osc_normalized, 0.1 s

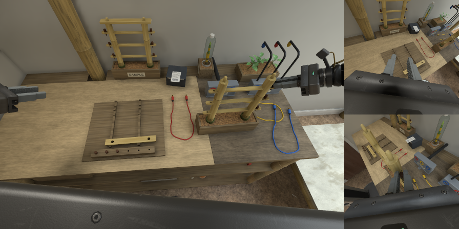R 598 -364 320, 27 76 -58, 94 -33 0, 11. L 424 453 396, 69 -38 -62, -48 -88 0, 31. Base. Head 5 57. Camera 120 5 795, 54 4 -84, 8 -100 0

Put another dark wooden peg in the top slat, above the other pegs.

[-0.002, 0.003, -0.003, 0.000, 0.000, 0.000, 1.00, 0.000, 0.000, 0.000, 0.000, 0.000, 0.000, 0.44, 0.000, 0.000, 0.000, 0.000, 0.000]
